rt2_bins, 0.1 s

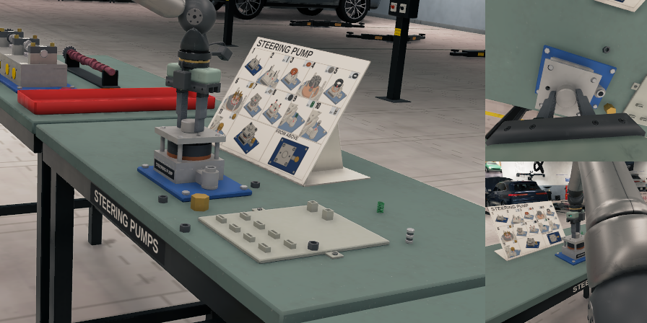R 554 -378 114, 0 0 -100, 36 -93 0, 38. Base. Camera -198 -1805 460, 51 82 -25, 86 -51 7

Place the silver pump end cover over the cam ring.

0 128 128 126 128 128 128 190 128 128 128
